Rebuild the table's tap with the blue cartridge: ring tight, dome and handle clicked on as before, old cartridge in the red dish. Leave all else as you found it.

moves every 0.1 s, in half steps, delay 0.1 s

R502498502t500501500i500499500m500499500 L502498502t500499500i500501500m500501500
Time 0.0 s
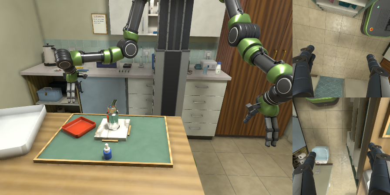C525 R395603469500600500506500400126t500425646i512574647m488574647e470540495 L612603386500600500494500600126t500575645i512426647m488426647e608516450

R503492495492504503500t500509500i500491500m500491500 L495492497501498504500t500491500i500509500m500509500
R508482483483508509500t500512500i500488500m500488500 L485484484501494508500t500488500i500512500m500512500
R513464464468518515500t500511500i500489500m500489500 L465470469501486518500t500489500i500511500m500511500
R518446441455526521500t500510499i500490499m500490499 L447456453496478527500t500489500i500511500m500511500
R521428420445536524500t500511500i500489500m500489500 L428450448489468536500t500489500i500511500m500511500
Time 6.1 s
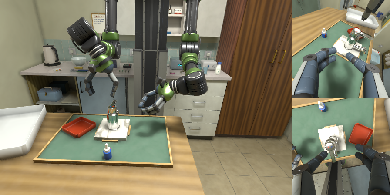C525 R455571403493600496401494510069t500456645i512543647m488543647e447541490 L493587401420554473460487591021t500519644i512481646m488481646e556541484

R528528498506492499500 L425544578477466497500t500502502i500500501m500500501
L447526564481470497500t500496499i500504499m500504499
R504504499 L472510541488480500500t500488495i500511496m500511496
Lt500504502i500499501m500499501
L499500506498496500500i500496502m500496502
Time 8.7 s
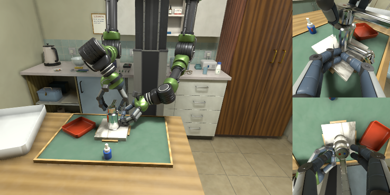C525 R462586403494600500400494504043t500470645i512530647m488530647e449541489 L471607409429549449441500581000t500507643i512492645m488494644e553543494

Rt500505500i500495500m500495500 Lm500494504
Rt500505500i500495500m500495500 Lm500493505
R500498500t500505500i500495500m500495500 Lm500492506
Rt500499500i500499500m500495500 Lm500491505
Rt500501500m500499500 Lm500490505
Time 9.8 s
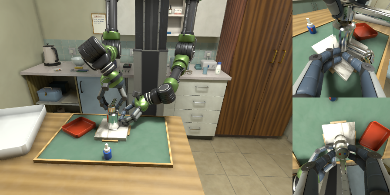C525 R462584402494600500400494503028t500478645i512524647m488522646e449541488 L471607409429549449442500581001t500511645i512491646m488494645e553543495

R462460449t500530485i500472489m500475490 Lm500484506
R439484418 Lm500484506
R424506398t500529486 Lm500483506
R417518393
R422538398 Lm500482506
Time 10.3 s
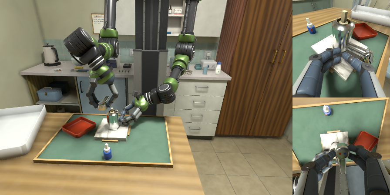C525 R453578391494600500400494504027t500479644i512525647m488522646e446537476 L471607410429549449442500581002t500511645i512491646m488493645e553543494

R430562411 Lm500481507
R450592437
R470614462 Lm500480507
R485620484 Lm500479507
R495610495
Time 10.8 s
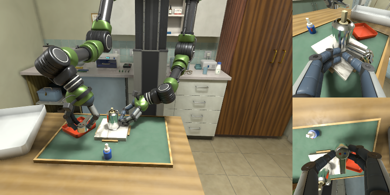C525 R440592374494600501400494504027t500479644i512525647m488521646e440527458 L471607410429549449442500581002t500511645i512491646m488493645e553543495

R500584500 Lm500478507
R502558500
R502536500 Lm500477507
R500524500
R500514502 Lm500476507
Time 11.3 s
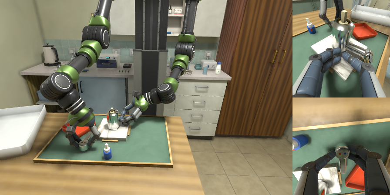C525 R439610373494600500400494504027t500479644i512525647m488521646e439522452 L471607410429549449442500581002t500511645i512491646m488492646e553543495

R500508502
Lm500475507
hold
Lm500474507
hold
Lm500474507
R500500498 Lm500473507
R499502496
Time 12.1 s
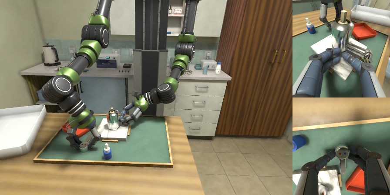C525 R439612373494600500400494504027t500479644i512525647m488521646e439521451 L471607410429549449442500581003t500511645i512491646m488492646e553543495

hold
Lm500472507
hold
R500502500
Lm500471507
Rt500519492i500480493m500484494
Rt500505499i500495499m500496499
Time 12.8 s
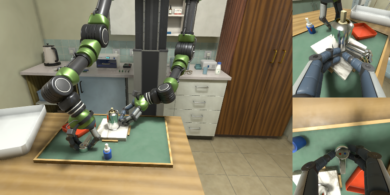C525 R439612372494600500400494504028t500478644i512525647m488522646e438520450 L471607410429549449442500581003t500511645i512491646m488491646e553543495

R500500500t500499500i500501500m500501500 Lm500471507
Rt500498500i500502500m500502500 Lm500470507
R500496500t500497500i500503500m500503500
R500478500t500495500i500505500m500506500
R500452498t500484500i500514499m500516500
R500418498t500479501i500517499m500520500 Lm500469507
R502392502t500483501i500514500
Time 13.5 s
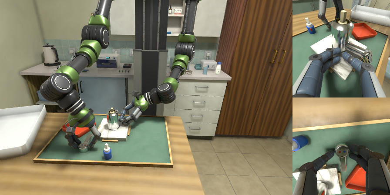C525 R439609372494600500400494504042t500471645i512532647m488529646e439522452 L471607410429549449442500581003t500511645i512491646m488491646e553543495

R510378511i500507500m500509500
R520380525
R540396553
R558420578
R575452600
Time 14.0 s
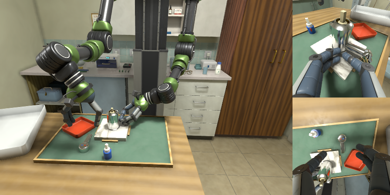C525 R442585376494600499400494504073t500454646i512545647m488545647e441529462 L471607410429549449442500581003t500511645i512491646m488491646e553543495

R583480611 Lm500469507
R583504611
R573520598
R548538564 Lm500469507
R525544533
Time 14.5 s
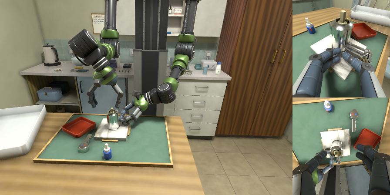C525 R459580398494600499400494504073t500454646i512545647m488545647e448539483 L471607410429549449442500581003t500511645i512491646m488490646e553543495

R507536509
hold
hold
hold
hold
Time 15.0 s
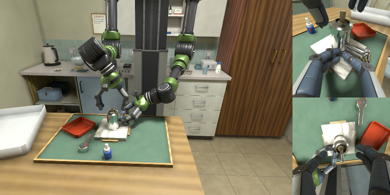C525 R462586402494600500400494504073t500454646i512545647m488545647e449541488 L471607410429549449442500581003t500511645i512491646m488490647e553543495

R499514496t500505500i500495500m500495500
R499526494
R499536494t500505500i500495500m500495500
R499536496t500505500i500495500m500495500
R500534498t500505500i500495500m500495500
R500530500t500505500i500495500m500495500 Lm500469506
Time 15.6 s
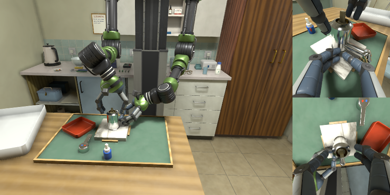C525 R462591402494600500400494504063t500460646i512540647m488540647e449541488 L471607410429549449442500581003t500511645i512491646m488490647e553543495

R500520498t500505500i500495500m500495500
Rt500505500i500495500m500495500
Rt500505500i500495500m500495500
R502502498t500505500i500495500m500495500
Rt500505500i500495500m500495500
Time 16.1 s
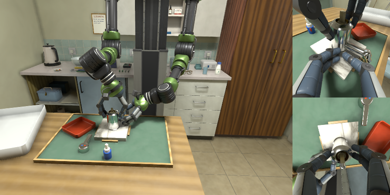C525 R462594402494600500400494504049t500467646i512533647m488533647e449541488 L471607410429549449442500581003t500511645i512491646m488490647e553543495

Rt500500499i500495500m500495500
Rt500506499i500496499m500496499 L501514494502496500500
R500500498t500519494i500486496m500486496
R500496498t500531488i500477493m500477493
R500490498t500534485i500474491m500474491
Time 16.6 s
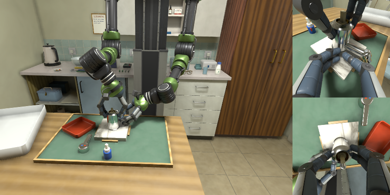C525 R462594402494600500400494504042t500470645i512529646m488529646e449541488 L471607410430549449441500581003t500511645i512491646m488490647e554543495

R500482498i500473491m500473491
R500478498t500532487
R500462498
R500444498
R495428495
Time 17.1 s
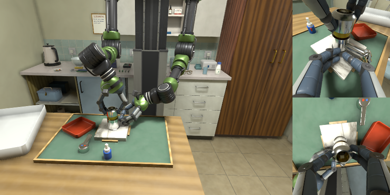C525 R462589402494600500400494504040t500472644i512529646m488529646e449541488 L471607410430549449441499581003t500511645i512491646m488490647e554543495

R484424490 L501512496
R451446473 L506498497499500496500
R417474456 L508476499501506492500
R391498443 L508442499500520472500
R380508441 L504412501499534450500m500498499
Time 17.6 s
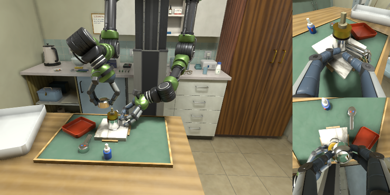C525 R453578397494600500400494504040t500472644i512529646m488529646e447539483 L472605410430551450442501582015t500511645i512491646m488466653e554543496

R378512443 L498400500483548426500m500521495
R379516447 L494406499467558414500m500526494
R387536450 L491416493447566415500m500520495
R400560452 L489426492434574425500
R430592466 L488440490435588443500m500505499
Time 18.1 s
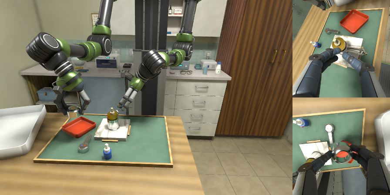C525 R427583384495600501400495504040t500472644i512529646m488529646e437533469 L471587409448575460488540591005t500511645i512490646m488487647e549542490

R459612480 L486452488445602458500
R485616494 L485468484463612467500
R498606500 L483482480479618469500
R502578502 L481492479489622467500
R503554504 L477496479493624465500
